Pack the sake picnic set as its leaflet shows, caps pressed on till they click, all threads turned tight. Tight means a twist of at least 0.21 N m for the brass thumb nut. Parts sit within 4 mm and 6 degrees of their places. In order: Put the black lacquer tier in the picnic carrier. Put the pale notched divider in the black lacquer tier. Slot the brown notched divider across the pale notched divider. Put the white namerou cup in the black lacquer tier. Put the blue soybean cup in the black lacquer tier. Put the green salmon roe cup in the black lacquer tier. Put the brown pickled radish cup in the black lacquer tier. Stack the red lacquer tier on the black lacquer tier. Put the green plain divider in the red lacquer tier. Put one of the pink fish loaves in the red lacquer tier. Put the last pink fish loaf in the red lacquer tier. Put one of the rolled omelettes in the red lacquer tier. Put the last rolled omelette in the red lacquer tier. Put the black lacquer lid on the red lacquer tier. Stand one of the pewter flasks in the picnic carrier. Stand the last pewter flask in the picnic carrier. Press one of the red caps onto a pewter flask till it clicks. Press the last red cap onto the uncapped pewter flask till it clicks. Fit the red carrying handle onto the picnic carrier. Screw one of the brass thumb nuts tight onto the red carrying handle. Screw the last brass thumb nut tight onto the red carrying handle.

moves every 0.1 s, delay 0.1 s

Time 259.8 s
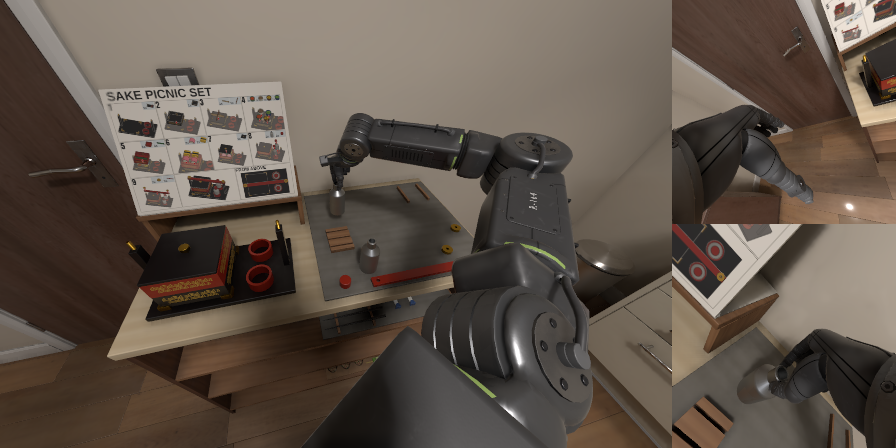C542 R494591388500600501464499593009t513524604i513553605m506537553r492534548l482534544e572547336 L371543243500600500568500426080t513510603i518411604m503410605r489410602l476412586e406518154 E458543

R445492452499496500500m500501499r500501499l500501499e466478514
R444491454499496500500
R442491457499496500500
R441491459500496500500
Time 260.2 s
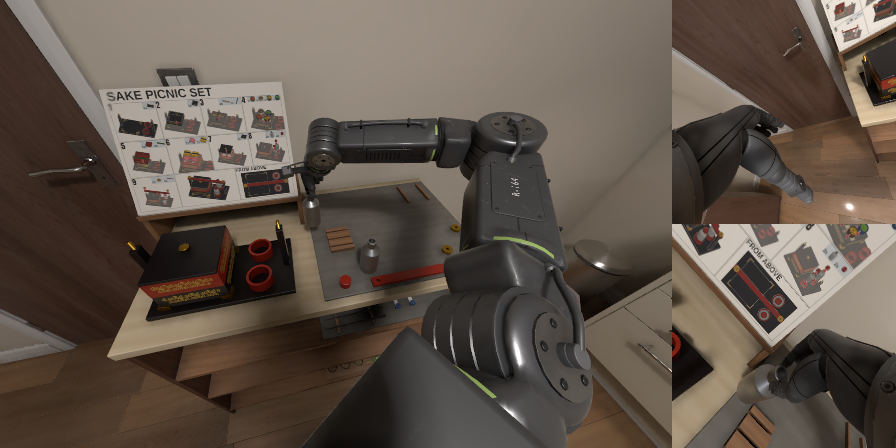C542 R477589375500600500461500592009t513524604i513553605m506538552r492535547l482535543e564541339 L371543243500600500568500426080t513510603i518411604m503410605r489410602l476412586e406518154 E458543

R439492461500495500500e444479510
R440494463500495501500e442480506
R443497467499495501500e444484503
R450501472499496501500e449490501
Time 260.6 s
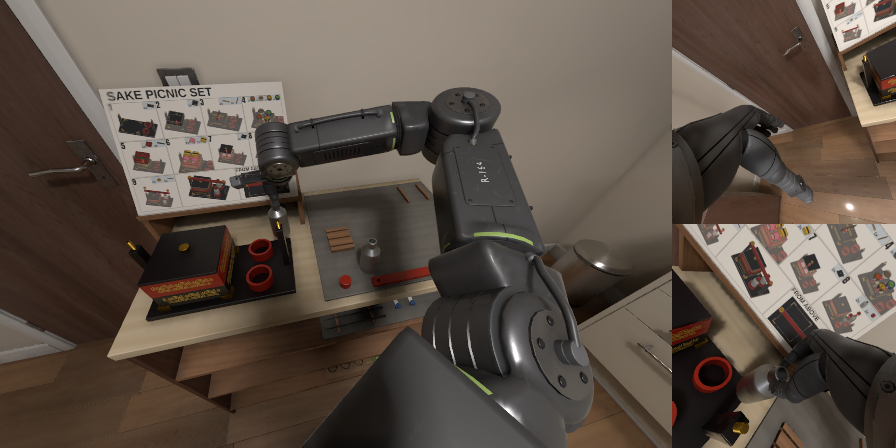C542 R457587362501600501456500590009t513524604i513553605m506538552r492535547l482535543e546534343 L371543243500600500568500426080t513510603i518411604m503410605r489410602l476412586e406518154 E458543

R465509481
R480515489
R492514495
hold
